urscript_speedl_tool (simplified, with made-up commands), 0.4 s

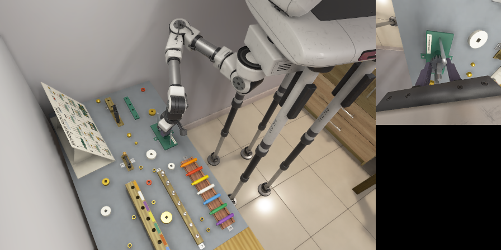R -4 990 682, -16 98 12, -63 -1 -78, 36. Base. Camera 1056, 8 81 59, 100 -10 0

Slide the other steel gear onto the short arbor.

speedl(in_tool([0.008, 0.001, 0.039, 0.00, 0.00, 0.00]), a=5)
rq_move(255)
set_base([0.000, 0.000, 0.000])
